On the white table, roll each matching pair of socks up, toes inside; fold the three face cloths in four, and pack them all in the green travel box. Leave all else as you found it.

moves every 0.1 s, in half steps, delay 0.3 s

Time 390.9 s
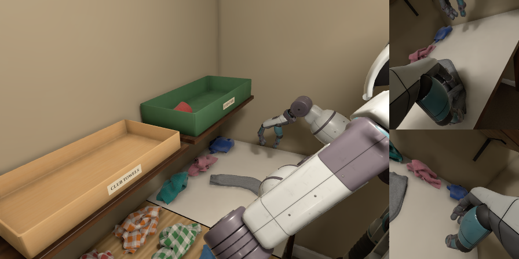C524 R588652537495600504421494561040t521528653i530588655m506588655e698650466 L583678458498600503546503411057t521481653i530403654m506403654e519611347

hold
L500502500
L500504500
L500506500
hold
L500504500
L500504500
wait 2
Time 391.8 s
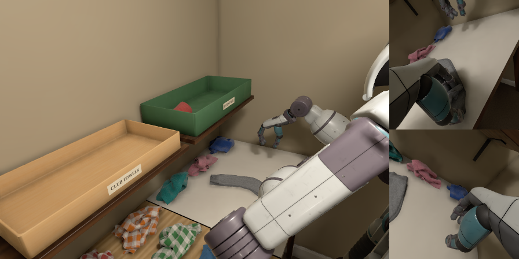C524 R588652537495600504421494561040t521528653i530588655m506588655e698650466 L583678458498600503546503411057t521481653i530403654m506403654e519611347

hold
L498502502t501498500
Lt501495500i500503500m500502500
L498502504t500498500i500501500m500501500
L498502504
L498502504t500497500i500502500m500501500
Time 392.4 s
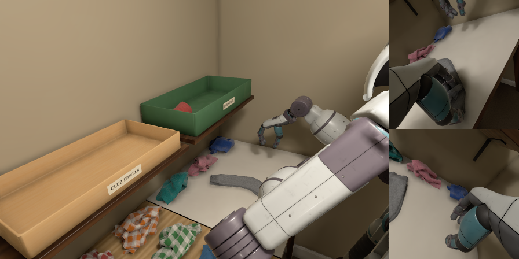C524 R588652537495600504421494561040t521528653i530588655m506588655e698650466 L583679458498600503546504411055t521479653i530404654m506404654e519611347

L498502504t500492499i500505500m500502500
L498502504t501491499i500505500m500503500
L498502504t501489498i500507499m500504499
L498502504t500494499m500504499
L498502504t499504501i500500501m500500501
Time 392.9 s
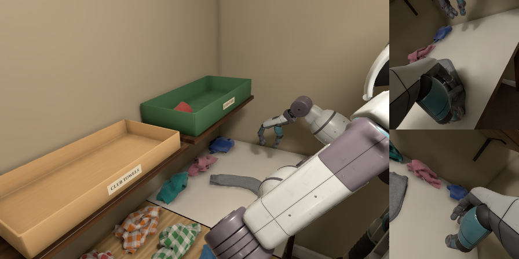C524 R588652537495600504421494561040t521528653i530588655m506588655e698650466 L582679459498600503546504411044t522472653i530408654m506407654e519611347

L500502504t499503502i500501501m500502501
L500502504t499502501i500502501m500503501
L498502504t500497500i500505500m500504500
L498502504t500496500i500505500m500505500
L498502504t500496500i500505500m500505500
